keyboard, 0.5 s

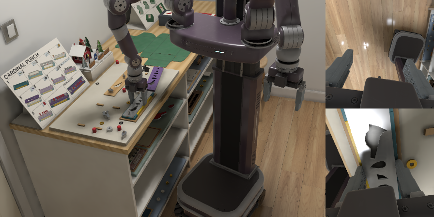R -190 1002 1541, 0 100 0, -93 0 37, 56. L 334 708 1037, 0 100 0, -80 0 60, 94. Base. Camera 1048, -4 56 83, 100 7 0

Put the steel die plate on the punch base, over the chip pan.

R> f1 s1 z15
